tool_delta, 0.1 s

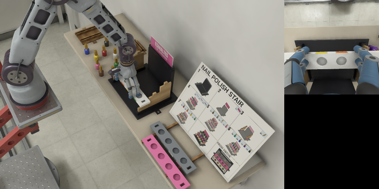R -67 1131 1008, -3 100 -2, -53 1 85, 117, tips 19 -67 146, 18 66 146, -18 73 145, -18 -74 144. Base. Camera 1215, 0 77 64, 100 -1 0

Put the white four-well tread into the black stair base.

R500501503500500500499t500501500i500500500m500450504r500550504 B500500500
